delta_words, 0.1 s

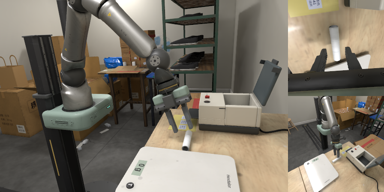R 101 287 558, 28 93 -25, 89 -35 -30, 40. Camera 341, -2 30 95, 100 8 0

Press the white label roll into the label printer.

R right 2 down 6 near 1 tipaway 0 close 5
